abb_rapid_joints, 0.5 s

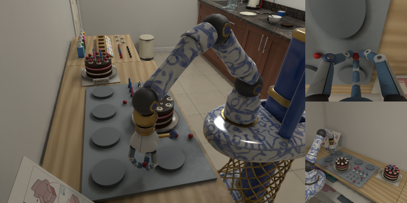R joints -12 37 18 87 -12 57 -28, 536 209 56, 0 0 -100, 49 87 1, 16, tips 0 -16 146, 13 8 147, -14 8 146. Torso joints 494. Base. Camera 631 716 645, -19 -82 -55, -98 21 2
MoveAbsJ [-11.6,37.3,17.6,87.1,-12.4,57.2,-28.4], vmax, fine, tool0;
g_MoveTo 15.5;
Set_thumb [0.0,-16.3,145.9];
Set_index [13.3,7.7,146.5];
Set_middle [-13.6,7.6,146.1];
Set_torso [494.0];
Set_base [0.0,0.0,0.0];

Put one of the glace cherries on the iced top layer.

MoveAbsJ [-0.9,23.4,18.6,100.7,-8.4,57.2,-38.3], vmax, fine, tool0;
g_MoveTo 0.9;
Set_thumb [0.0,-10.8,143.4];
Set_index [5.7,3.6,142.7];
Set_middle [-6.5,3.6,142.4];
Set_base [0.0,0.2,0.0];
